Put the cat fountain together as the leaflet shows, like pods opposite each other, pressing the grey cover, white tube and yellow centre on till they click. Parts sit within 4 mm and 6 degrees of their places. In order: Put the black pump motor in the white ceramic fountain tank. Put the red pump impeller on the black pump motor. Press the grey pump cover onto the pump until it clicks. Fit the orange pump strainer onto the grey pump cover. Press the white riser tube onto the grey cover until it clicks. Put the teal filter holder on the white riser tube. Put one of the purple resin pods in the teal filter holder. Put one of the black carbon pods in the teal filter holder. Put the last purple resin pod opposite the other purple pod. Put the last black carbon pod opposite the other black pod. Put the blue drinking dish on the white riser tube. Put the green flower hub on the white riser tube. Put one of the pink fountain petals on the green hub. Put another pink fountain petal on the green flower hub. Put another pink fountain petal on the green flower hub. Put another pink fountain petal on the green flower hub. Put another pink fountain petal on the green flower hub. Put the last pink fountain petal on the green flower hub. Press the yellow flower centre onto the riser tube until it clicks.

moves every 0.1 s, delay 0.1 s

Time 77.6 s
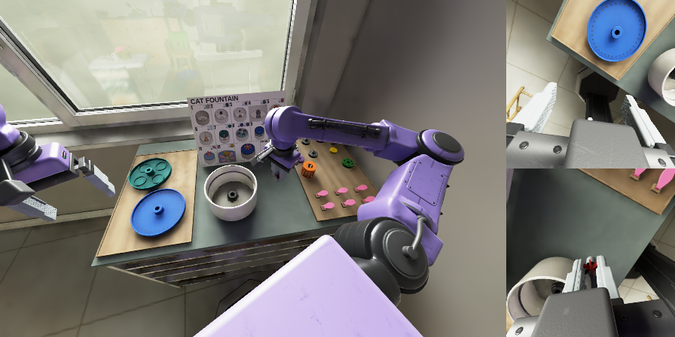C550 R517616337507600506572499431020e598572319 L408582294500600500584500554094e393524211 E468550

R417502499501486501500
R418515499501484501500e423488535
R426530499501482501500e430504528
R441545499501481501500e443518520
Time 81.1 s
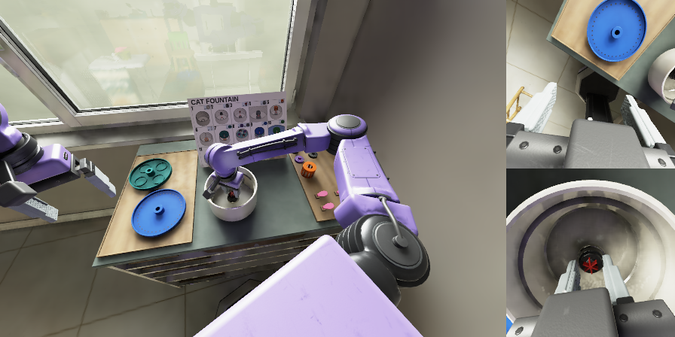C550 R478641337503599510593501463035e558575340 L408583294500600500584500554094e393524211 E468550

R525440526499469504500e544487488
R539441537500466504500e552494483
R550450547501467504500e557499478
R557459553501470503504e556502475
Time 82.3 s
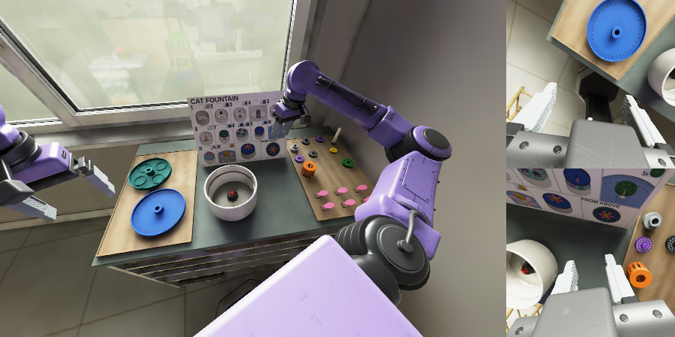C550 R525606383482598508583511555042e594572323 L408582294500600500584500554094e393524211 E468550

R559524555509462505500
R552543549511460505500
R539563537512461505500
R526575526512464505500
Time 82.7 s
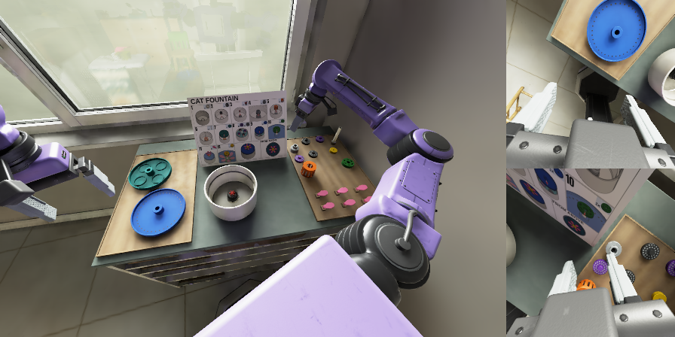C550 R543613400472596506552509585046e595573322 L408582294500600500584500554094e393524211 E468550

R515575515511471504500e500517500 Le500500501
R507568507508479503503
R503554503506487502500
R501540500
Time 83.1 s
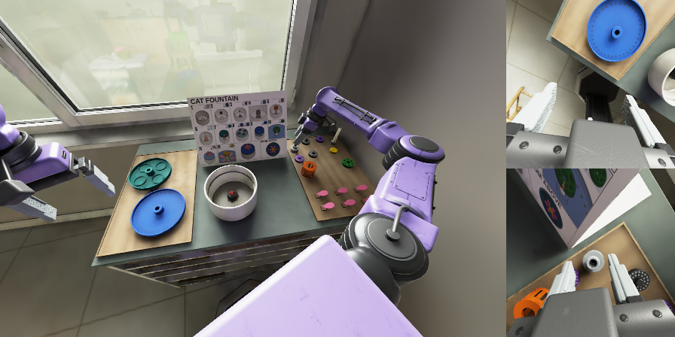C550 R549636405465594506523502597049e595578322 L408582294500600500584500554094e393524211 E468550

R500525500
hold
hold
hold
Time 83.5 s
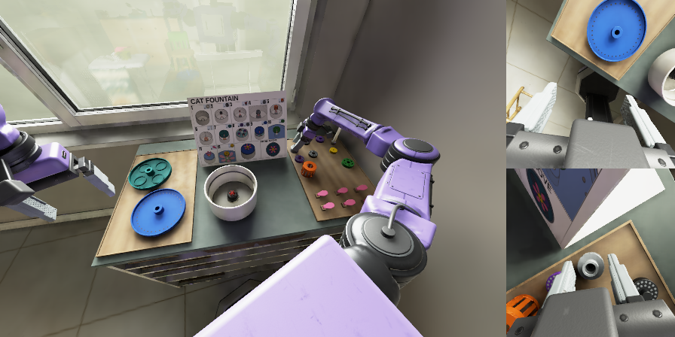C550 R549644405464593507519500598049e595580322 L408582294500600500584500554094e393524211 E468550

hold
R500500500500500500460
R500500500500500500460
R500500500500500500472
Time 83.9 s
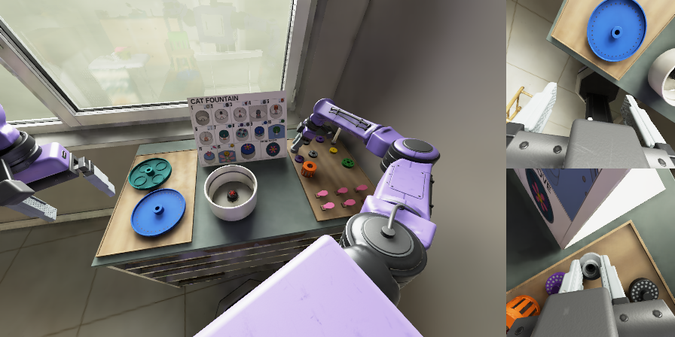C550 R549644405465593507519500598022e595580322 L408582294500600500584500554094e393524211 E468550

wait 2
R500493499
R500484499
R500464500
R499444500
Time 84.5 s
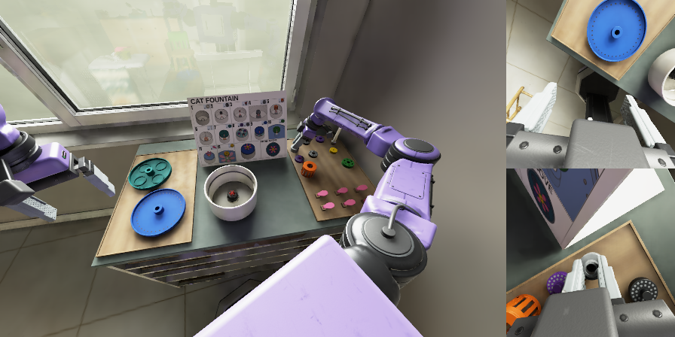C550 R549643405465593507519500598022e595580322 L408582294500600500584500554094e393524211 E468550

R497427497
R493418493
R485417485
R476420477
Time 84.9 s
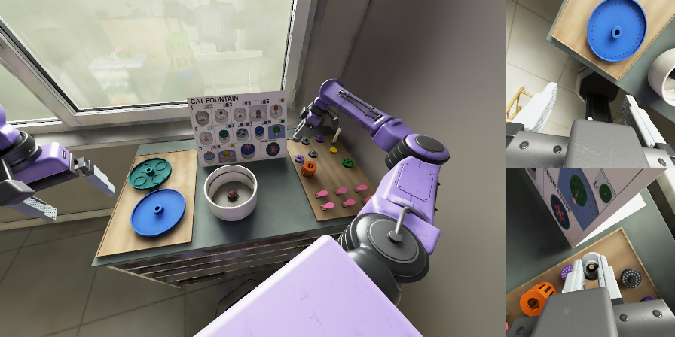C550 R548623404464593508519499598022e596576321 L408582294500600500584500554094e393524211 E468550

R465430466
R454442457
R446458448
R440472443
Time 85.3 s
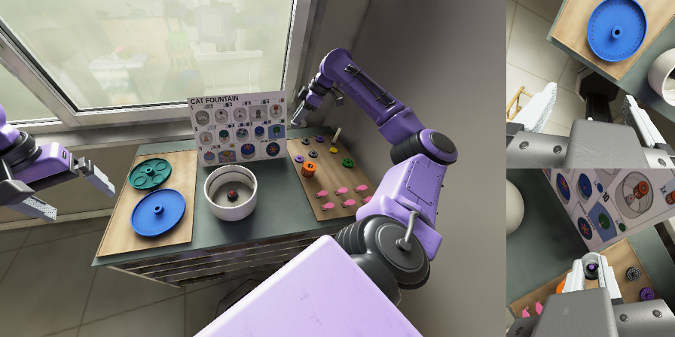C550 R538599395465593508520499598022e597572321 L408582294500600500584500554094e393524211 E468550

R437484439e498499503
R436493438
R435498437
R434500437
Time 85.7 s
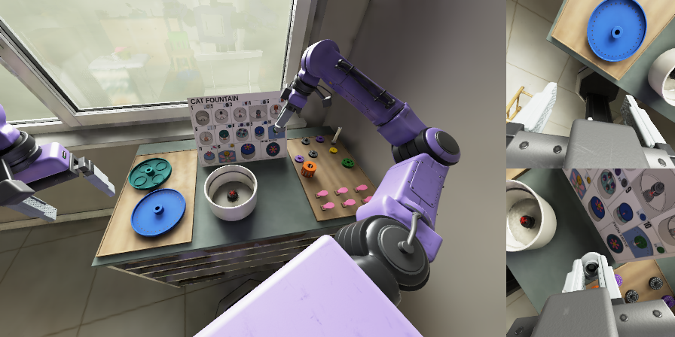C550 R519592377465593508520499598022e597571321 L408582294500600500584500554094e393524211 E468550

R434504437
R435509437e476497519
R438521439
R442534443
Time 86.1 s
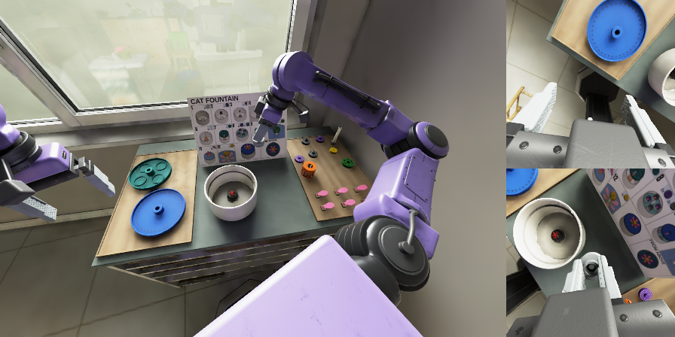C550 R499593358465593508520499598022e591570325 L408582294500600500584500554094e393524211 E468550

R450550451
R459564459e476515515
R470573470e483521511
R481576479e489525507 Le499500500
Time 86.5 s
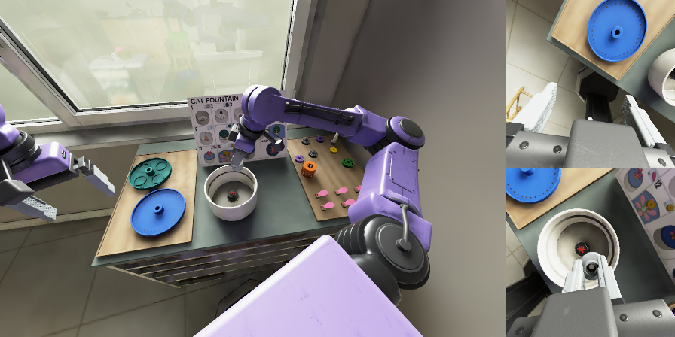C550 R482606342465594508520499598022e583571331 L408582294500600500584500554094e393524211 E468550

R490566488e493522503
R495551493e498518501 Le501499500
R498531497
R500516498
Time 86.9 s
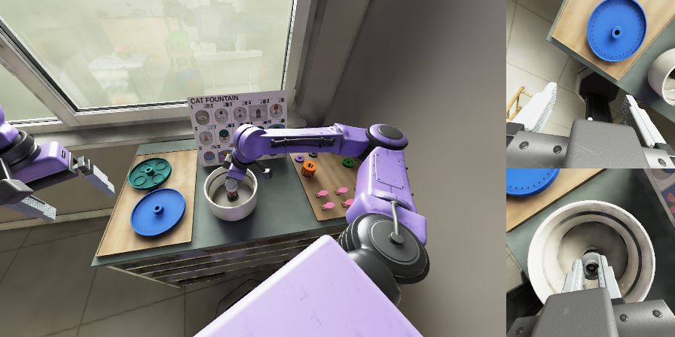C550 R477627337465593507519500598022e580578333 L408582294500600500584500554094e393524211 E468550

hold
hold
hold
R500500500
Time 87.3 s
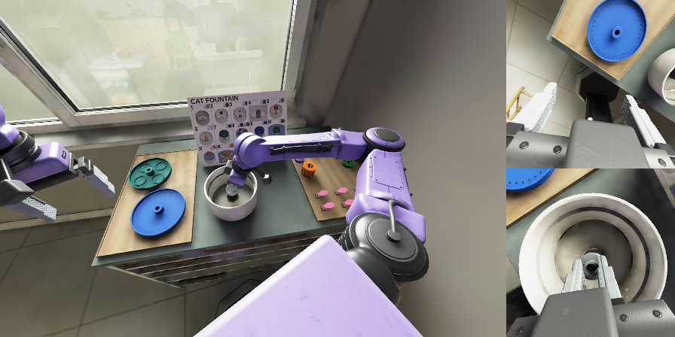C550 R477632337464593507519500598022e580580332 L408582294500600500584500554094e393523211 E468550

R500503500
R499510500499500500500
R499515500
R499516500
R500513500
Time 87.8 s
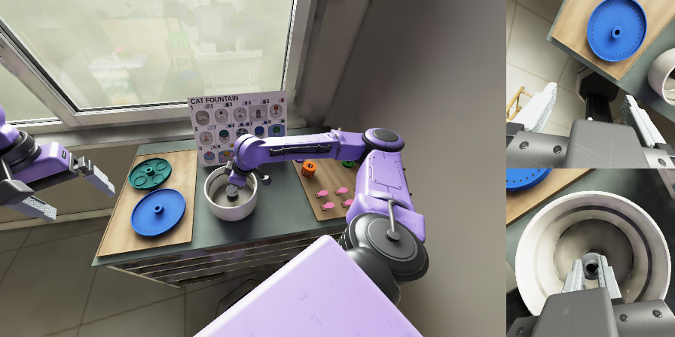C550 R477634337465593507519500598022e580580333 L408582294500600500584500554094e393523211 E468550

R500511500
R500508499
R500506500
hold
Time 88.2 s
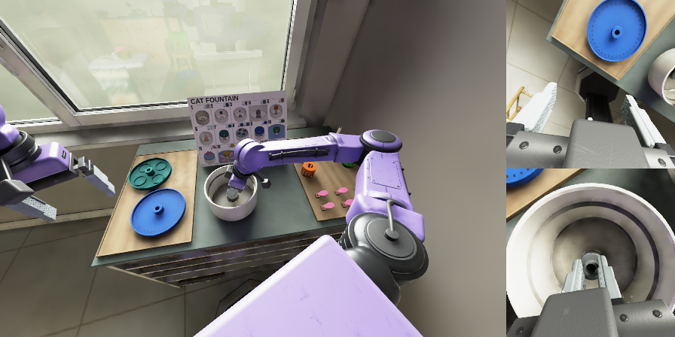C550 R476638337464593506519501598022e580581333 L408582294500600500584500554094e393523211 E468550

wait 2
R500506500
R500508500
R500511500
R500513500
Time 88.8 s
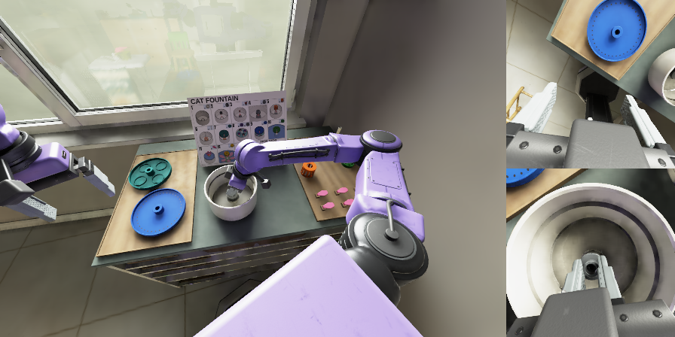C550 R476638337464593507519500598022e580582333 L408582294500600500584500554094e393524212 E468550

R500514500
R500512500
R500508500
R500503500
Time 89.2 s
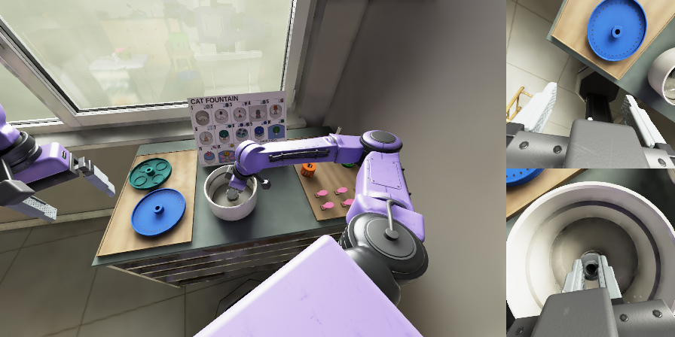C550 R476639337463593507519500598022e580582333 L408582294500600500584500554094e393524212 E468550

R500499500
R500496500499500499500
R500495500
hold
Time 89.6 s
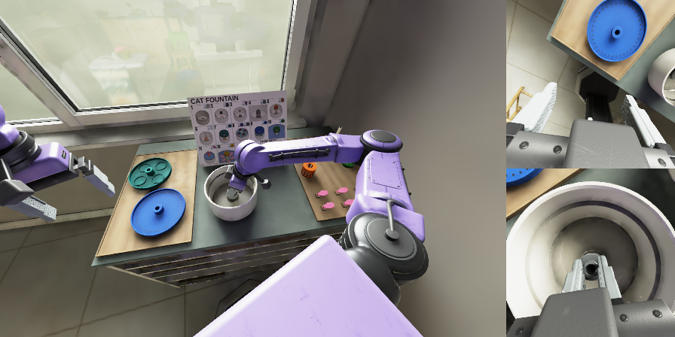C550 R476638337464593506519501598022e580581332 L408582294500600500584500554094e393523211 E468550

R500499500
R500504500
hold
hold
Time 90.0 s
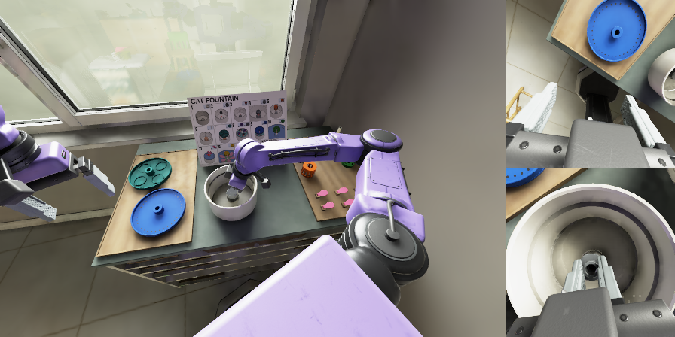C550 R476638337464593506519501598022e580581333 L408582294500600500584500554094e393523211 E468550

hold
R500501500500500500511
hold
hold
